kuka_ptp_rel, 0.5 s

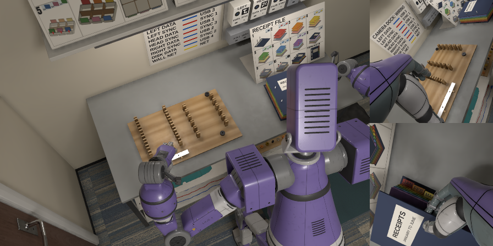R joints 88 77 -73 94 -77 59 -68, 508 -321 98, 28 85 -45, 1 -47 -88, 9, tips 15 37 124, 24 61 125, 6 60 125, -10 43 56. L joints 4 57 84 126 107 -115 -14, 240 420 301, 0 0 -100, -86 51 0, 96, tips 15 12 123, 21 -106 124, 4 -106 125, -13 -107 122. Torso joints 400. Base. Camera -189 451 1432, 45 -11 -89, -30 -95 -4

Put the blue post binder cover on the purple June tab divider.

R: PTP_REL {A1 7.89, A2 -1.97, A3 -6.35, A4 7.74, A5 -19.31, A6 6.60, A7 15.38}
R: SET_index({index_x 0.1, index_y -1.8, index_z 0.2})
L: PTP_REL {A1 0.04, A2 0.06, A3 0.10, A4 0.03, A5 0.10, A6 -0.05, A7 0.11}
